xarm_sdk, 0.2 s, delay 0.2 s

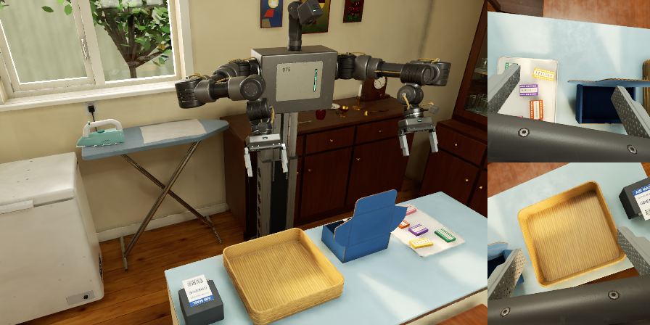R 616 -289 1231, 56 0 -83, 0 -100 0, 110. L 613 294 1231, 55 0 -83, 0 -100 0, 110. Base. Camera 1582 -597 1795, -86 20 -47, 23 97 -1
right.set_servo_cartesian([616.1, -289.4, 1230.8, 179.9, -34.0, 0.1])
right.set_gripper_position(850)
left.set_servo_cartesian([613.3, 293.9, 1231.2, 179.9, -33.7, 0.1])
left.set_gripper_position(850)
base.move(0.0, 0.0, 0.0)

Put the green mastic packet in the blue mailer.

right.set_servo_cartesian([615.3, -290.5, 1230.9, 180.0, -34.1, 0.1])
left.set_servo_cartesian([613.9, 292.2, 1231.8, 180.0, -33.7, 0.1])
base.move(14.5, 0.8, 6.6)
